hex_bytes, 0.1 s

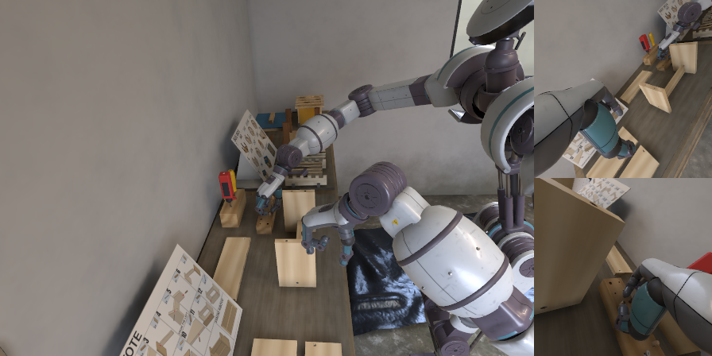R -71 823 1160, -12 99 -10, -79 -15 -60, 7, tips 24 38 133, 27 78 135, 9 54 93. L 87 568 621, 0 100 0, 84 0 -55, 41, tips 22 -16 154, 22 -100 155, 9 -54 93. Base. Camera 1704, -5 49 87, 100 9 0

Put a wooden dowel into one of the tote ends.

8027FC80F800800800EF6800800800800800800800800800800800800800800800A7C800800800800800800800800800800800800
